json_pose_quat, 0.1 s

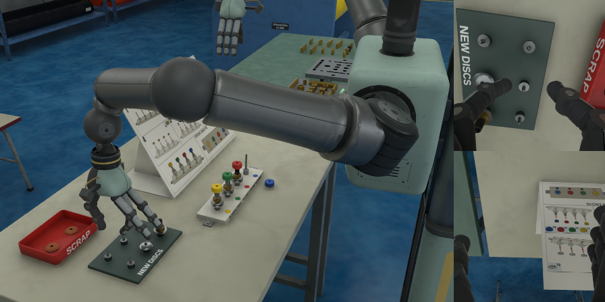R 527 -399 304, 0 0 -100, 0 100 0, 126, tips 0 -75 145, 23 74 147, 0 74 147, -23 74 147. L 597 287 73, -2 10 -99, 100 -5 -2, 37, tips 0 28 145, 23 -103 129, 0 -26 147, -23 -103 129. Base. Camera 89 1028 701, 27 -84 -46, -95 -30 -1
{"right": {"position": [0.527, -0.399, 0.304], "rotation": [0.001, 0.000, -1.000, -0.001], "gripper": 0.126, "thumb": [0.000, -0.075, 0.145], "index": [0.023, 0.074, 0.147], "middle": [0.000, 0.074, 0.147], "ring": [-0.023, 0.074, 0.147]}, "left": {"position": [0.597, 0.287, 0.073], "rotation": [0.043, -0.726, -0.686, -0.029], "gripper": 0.037, "thumb": [0.000, 0.028, 0.145], "index": [0.023, -0.103, 0.129], "middle": [0.000, -0.026, 0.147], "ring": [-0.023, -0.103, 0.129]}, "base": [0.000, 0.000, 0.000]}

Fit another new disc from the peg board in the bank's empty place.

{"right": {"position": [0.528, -0.399, 0.304], "rotation": [0.001, 0.000, -1.000, 0.000]}, "left": {"position": [0.547, 0.274, 0.072], "rotation": [0.026, -0.638, -0.770, 0.004], "index": [0.023, -0.102, 0.129], "ring": [-0.023, -0.102, 0.129]}}
